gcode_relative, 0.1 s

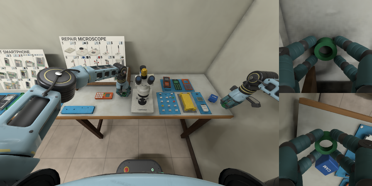R 454 -558 866, 1 0 -100, -26 97 0, 9, tips 19 -10 130, 19 14 130, -19 14 130, -19 -14 130. L 588 115 817, 0 0 -100, 0 100 0, 27, tips 19 21 131, 19 -22 131, -19 -21 131, -19 23 131. Base. Head 0 50. Camera 131 -2 1370, 64 0 -77, 0 -100 0

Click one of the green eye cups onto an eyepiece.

T1 G91 G1 X0.0 Y0.0 Z0.0 A0.0 B0.0 C0.0 S0.0
T2 G91 G1 X0.0 Y0.0 Z0.0 A0.0 B0.0 C0.0 S17.8
T2 M100 (thumb) 0.0 -1.2 0.0
T2 M100 (index) 0.0 1.1 0.0
T2 M100 (middle) 0.0 1.3 0.0
T2 M100 (ring) 0.0 -1.0 0.0
